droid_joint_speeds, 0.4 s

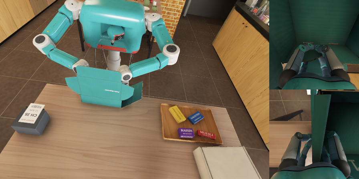R joints 63 32 -66 91 68 -89 23, 452 -114 863, 1 -1 -100, 70 71 0, 9, tips 0 -8 120, 15 0 119, 0 15 120, -9 0 120. L joints 77 39 -82 89 -96 76 -67, 477 134 888, 0 -1 -100, -69 -73 1, 1, tips 0 6 124, 6 0 122, 0 -9 123, -8 0 123. Torso joints 478. Base. Camera 1056 166 1636, -66 5 -75, -8 99 13

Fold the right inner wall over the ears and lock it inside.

[0.02, 0.02, 0.04, 0.10, 0.04, -0.08, 0.13, 0.88, 0.003, -0.043, 0.024, 0.059, 0.003, 0.032, 0.005, 0.064, 0.037, -0.064, 0.003, 0.039, 0.00, 0.00, 0.00, 0.01, 0.00, 0.00, 0.01, 1.00, 0.000, 0.000, 0.000, 0.000, 0.000, 0.000, 0.000, 0.000, 0.000, 0.000, 0.000, 0.000, 0.000, 0.000, 0.000, 0.000]
